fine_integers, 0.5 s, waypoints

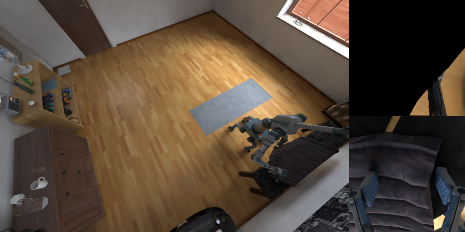R 559 -349 463, 11 8 -99, -80 -58 -14, 78. L 436 168 148, 31 -82 -49, -93 -36 1, 34. Base. Camera -118 -1413 2246, -37 17 -91, 49 87 -3
55860,-34927,46310,-26821,13732,-965,7831,43636,16826,14814,18995,-12937,11077,3379,0,0,0

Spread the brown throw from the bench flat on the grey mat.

55810,-34878,46706,-26855,13737,-975,6293,43657,16849,14848,19003,-12928,11060,1752,11,-18,-1
